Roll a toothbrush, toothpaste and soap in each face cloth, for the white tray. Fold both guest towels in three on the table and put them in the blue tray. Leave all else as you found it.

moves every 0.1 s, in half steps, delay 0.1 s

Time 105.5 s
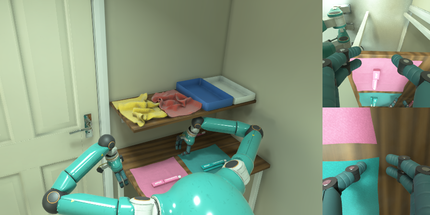C526 R541746616469593519456468584031t500475646i512524647m488524646e631697586 L463727526522597513454498589049t500534645i512468647m488468647e409699461

R529500573509498493500e497496501
R529502573507498492500
R528502575506498494500
R528502575507498492500
R529502576509498493500
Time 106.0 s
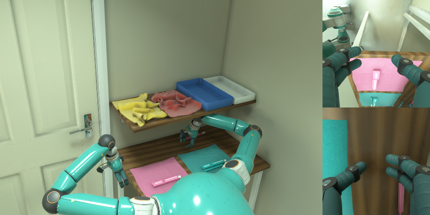C526 R548746634474594524453466581031t500475646i512524647m488524646e629697587 L463727526522597513454498589049t500534645i512468647m488468647e409698461

R529502576509498493500
R529502573507498492500
R526500569507500492500
R517500542505500496500
R505500515
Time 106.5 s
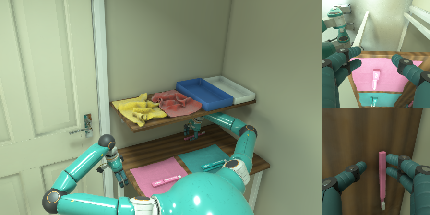C526 R557747656480594529449465578031t500475646i512524647m488524646e624700590 L463727526522597513454498589049t500534645i512468647m488468647e409699461

hold
hold
R501506510494502494500
R504512521486504489500
R503514523479504488500
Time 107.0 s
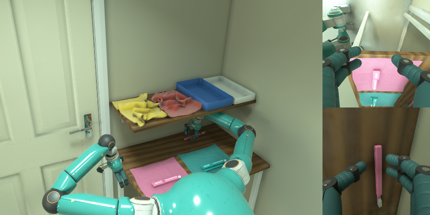C526 R558747659482594528448466579031t500475646i512524647m488524646e622700591 L463727526522597513454498589049t500534645i512468647m488468647e409699461

R501514522479504488500
R502512515482502487500
R503512511482500487500
R502512508484500488500
R500512507484500488500
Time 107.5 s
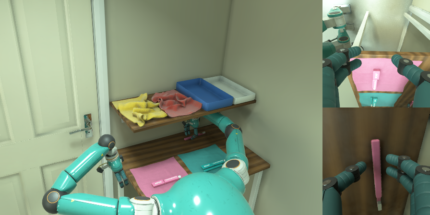C526 R559751663493599510448487584031t500475646i512524647m488524646e604702596 L463727526522597513454498589049t500534645i512468647m488468647e409699461

R501510505487500490500
R499508502491500495500
hold
R500502500499500497500
hold
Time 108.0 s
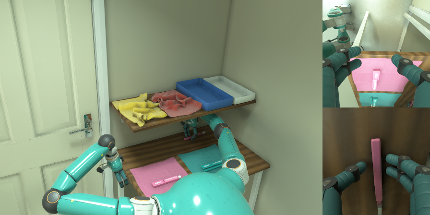C526 R559753664499600500447500585031t500475645i512524647m488524646e592702597 L463727526522597513454498589049t500534645i512468647m488468647e409699461

Rt500499500
Rt500504500i500496500m500496500
Rt500505500i500495500m500495500
R499500502i500495500
Rt500505500i500495500m500495500
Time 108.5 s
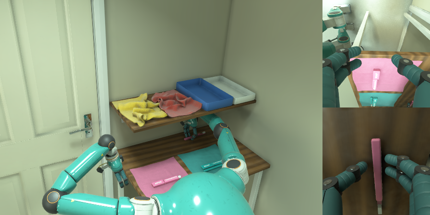C526 R559753664500600500447500585026t500478645i512521647m488521646e591702597 L463727526522597513454498589049t500534645i512468647m488468647e409699461

Rt500505500i500495500m500495500
Rt500505500i500495500m500495500
Rt500505500i500495500m500495500
Rt500505500i500495500m500495500
Rt500501500i500498500m500495500
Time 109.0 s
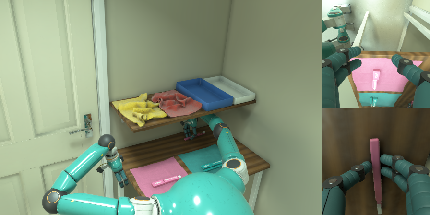C526 R559753664500600500447500585013t500484645i512515647m488515646e591702597 L463727526522597513454498589049t500534645i512468647m488468647e409699461

Rt500502499i500498499m500499499
Rt500506497i500496498m500497498
Rt500509496i500494497m500495497
Rm500494498
R500498500502500501500i500494498
